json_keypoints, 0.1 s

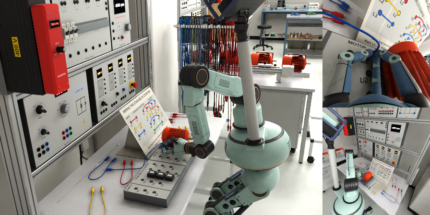R 328 207 74, 89 -35 -28, -31 -94 16, 3, tips 0 -18 145, 5 0 147, -4 3 147. Base. Camera -196 1634 881, 33 -87 -36, -94 -34 -3
{"arm": {"points": [220.5, 248.8, 107.9, 331.5, 218.0, 72.3, 324.4, 196.6, 76.0], "thumb": [0.0, -18.2, 144.7], "index": [5.4, 0.4, 146.7], "middle": [-3.8, 2.7, 146.9]}, "base": [0.0, 0.0, 0.000]}

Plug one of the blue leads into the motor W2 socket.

{"arm": {"points": [220.8, 248.8, 108.7, 336.9, 234.6, 69.0, 318.9, 180.0, 78.7], "thumb": [0.0, 8.7, 128.3], "index": [-31.6, -18.0, 109.3], "middle": [32.0, -18.7, 109.3]}, "base": [-0.1, 0.1, 0.000]}
